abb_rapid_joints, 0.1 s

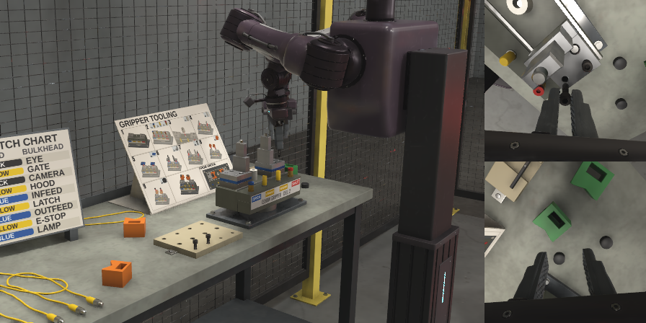R joints 105 42 -122 82 -70 14 -6, 551 -291 161, 0 0 -100, -70 -71 0, 38. L joints 104 -8 -111 79 -67 21 44, 431 -123 175, -7 -6 -100, 70 -71 0, 12. Torso joints 842. Base. Camera -726 1569 657, 59 -77 -25, -79 -61 1
T_ROB_R: MoveAbsJ [105.4,42.0,-121.7,82.1,-70.3,14.1,-5.8], vmax, fine, tool0;
T_ROB_R: g_MoveTo 38.3;
T_ROB_L: MoveAbsJ [103.5,-8.5,-110.6,78.7,-66.6,21.1,43.5], vmax, fine, tool0;
T_ROB_L: g_MoveTo 12.1;
Set_torso [842.2];
Set_base [0.0,0.0,0.0];

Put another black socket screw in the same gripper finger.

T_ROB_L: MoveAbsJ [103.4,-8.1,-110.7,78.8,-66.5,21.1,43.4], vmax, fine, tool0;
T_ROB_L: g_MoveTo 0.1;
